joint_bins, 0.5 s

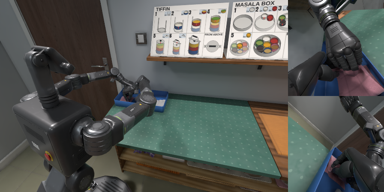R joints 84 5 -79 45 122 -69 -80, 571 80 838, 1 23 -97, -30 93 22, 0, tips 11 38 125, 21 46 124, 3 50 127, -13 47 121, -28 49 109. L joints 88 24 -86 51 -60 58 127, 646 94 838, -3 -14 -99, -36 93 -12, 0, tips 10 -39 125, 17 -52 126, 4 -52 125, -12 -47 121, -28 -57 108. Torso joints 218. Base. Camera -172 -583 1509, 69 47 -55, 52 -85 -7

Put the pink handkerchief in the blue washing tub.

123 128 129 125 127 128 122 0 128 128 128 128 128 128 128 128 128 128 128 128 128 128 128 123 124 128 123 128 125 124 0 128 128 128 128 128 128 128 128 128 128 128 128 128 128 128 128 128 128 128
